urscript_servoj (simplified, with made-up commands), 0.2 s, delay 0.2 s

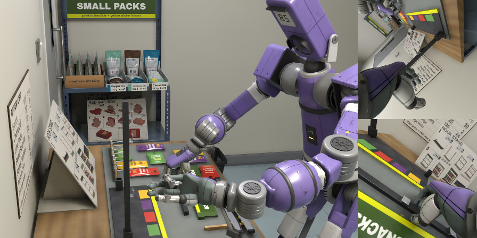R joints 51 36 -46 113 12 -90 65, 495 -170 24, 0 -2 -100, 95 -30 1, 26, tips 15 27 124, 24 67 125, 6 68 125, -10 40 67. L joints 90 39 -71 42 -4 43 -23, 766 267 251, 99 -11 11, 10 99 11, 40, tips 15 -19 125, 24 -74 125, 7 -74 125, -10 -40 66. Torso joints 470. Base. Camera 1155 1153 757, -43 -85 -31, -90 44 2
right: servoj([0.8815, 0.6288, -0.8054, 1.9669, 0.2034, -1.5737, 1.1280])
right: rq_move(187)
right: set_thumb([0.015, 0.027, 0.124])
right: set_index([0.024, 0.067, 0.125])
right: set_middle([0.006, 0.068, 0.125])
right: set_ring([-0.010, 0.040, 0.067])
left: servoj([1.5758, 0.6816, -1.2354, 0.7296, -0.0659, 0.7499, -0.3938])
left: rq_move(148)
left: set_thumb([0.015, -0.019, 0.125])
left: set_index([0.024, -0.074, 0.125])
left: set_middle([0.007, -0.074, 0.125])
left: set_ring([-0.010, -0.040, 0.066])
set_torso([0.470])
set_base([0.000, 0.000, 0.0000])

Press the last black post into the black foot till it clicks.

right: servoj([0.8808, 0.6287, -0.8065, 1.9652, 0.2011, -1.5712, 1.1286])
right: rq_move(248)
right: set_thumb([0.015, 0.033, 0.124])
right: set_index([0.024, 0.061, 0.125])
right: set_middle([0.006, 0.059, 0.125])
left: servoj([1.5767, 0.6803, -1.2357, 0.7272, -0.0663, 0.7508, -0.3936])
left: set_thumb([0.014, -0.019, 0.124])
